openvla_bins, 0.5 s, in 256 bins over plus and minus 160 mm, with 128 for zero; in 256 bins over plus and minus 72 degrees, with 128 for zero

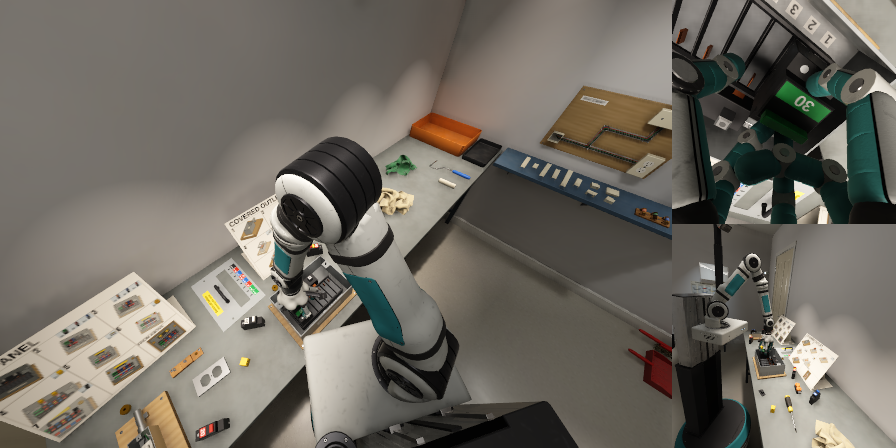R -142 291 806, -3 64 77, -89 34 -32, 49, tips 0 -61 147, 41 -13 148, -12 -17 93, -10 12 150, -15 -4 150. Base. Camera 921, 0 -64 -77

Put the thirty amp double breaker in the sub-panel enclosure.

128 139 140 128 128 128 72 128 128 128 131 127 129 128 128 128 128 128 128 128 128 128 128 128 128
